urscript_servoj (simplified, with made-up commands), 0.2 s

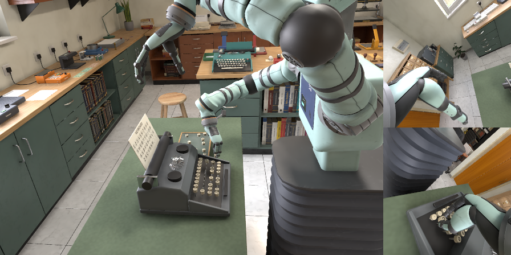R joints 42 49 -49 106 114 -88 -36, 376 -135 94, 7 -5 -100, -38 92 -8, 2, tips 12 30 104, 13 52 105, 5 36 56. L joints 138 72 -99 97 134 -115 115, 469 239 545, 0 0 -100, -87 -50 0, 81, tips 13 10 103, 18 -89 104, 3 -90 105. Torso joints 321. Base. Camera 306 888 746, 14 -88 -46, -99 -12 -7
right: servoj([0.7402, 0.8621, -0.8541, 1.8503, 1.9920, -1.5296, -0.6309])
right: rq_move(248)
right: set_thumb([0.012, 0.030, 0.104])
right: set_index([0.013, 0.052, 0.105])
right: set_middle([0.005, 0.036, 0.056])
left: servoj([2.4084, 1.2518, -1.7256, 1.6962, 2.3322, -2.0042, 2.0063])
left: rq_move(0)
left: set_thumb([0.013, 0.010, 0.103])
left: set_index([0.018, -0.089, 0.104])
left: set_middle([0.003, -0.090, 0.105])
set_torso([0.321])
set_base([0.000, 0.000, 0.0000])

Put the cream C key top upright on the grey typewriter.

right: servoj([0.8696, 0.6924, -0.9656, 1.7699, 2.0010, -1.6128, -0.6249])
right: rq_move(255)
right: set_thumb([0.014, 0.036, 0.103])
right: set_index([0.014, 0.047, 0.103])
left: servoj([2.4097, 1.2536, -1.7255, 1.6985, 2.3332, -2.0047, 2.0075])
set_base([0.000, 0.000, 0.0001])
